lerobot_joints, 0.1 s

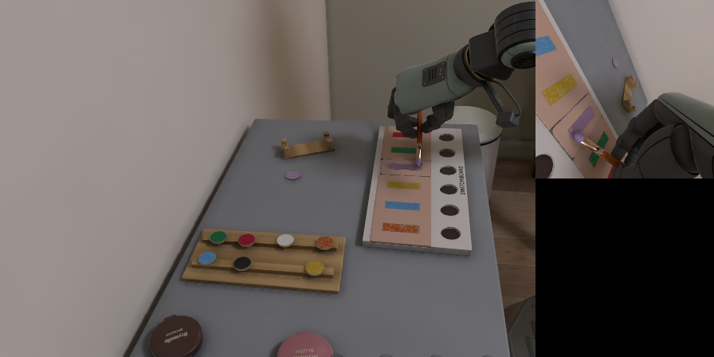R joints -18 -10 121 -38 -82 6, 482 -20 62, -3 -53 -85, 100 -6 0, 3, tips 18 45 148, 30 67 150, 7 68 150, -14 52 68. Torso joints 671. Base. Camera 546 811 548, 21 -79 -58, -98 -19 -11
{"j1.pos": -17.9, "j2.pos": -10.0, "j3.pos": 121.1, "j4.pos": -38.1, "j5.pos": -81.9, "j6.pos": 5.6, "grip.pos": 3, "thumb_x.pos": 18.3, "thumb_y.pos": 44.8, "thumb_z.pos": 147.9, "index_x.pos": 30.1, "index_y.pos": 66.9, "index_z.pos": 149.7, "middle_x.pos": 7.2, "middle_y.pos": 67.7, "middle_z.pos": 149.5, "ring_x.pos": -13.6, "ring_y.pos": 52.2, "ring_z.pos": 67.6, "t1.pos": 671.5, "forward.pos": 0.0, "left.pos": 0.0, "turn_left.pos": 0.0}

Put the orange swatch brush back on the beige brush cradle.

{"j1.pos": -18.1, "j2.pos": -9.3, "j3.pos": 123.0, "j4.pos": -38.0, "j5.pos": -84.2, "j6.pos": 4.1, "grip.pos": 0, "thumb_x.pos": 20.8, "thumb_y.pos": 67.1, "thumb_z.pos": 139.1, "index_x.pos": 28.6, "index_y.pos": 55.2, "index_z.pos": 145.7, "middle_x.pos": 6.8, "middle_y.pos": 56.1, "middle_z.pos": 143.7, "ring_x.pos": -13.6, "ring_y.pos": 52.3, "ring_z.pos": 67.6, "t1.pos": 671.5, "forward.pos": 0.2, "left.pos": 0.0, "turn_left.pos": 0.0}
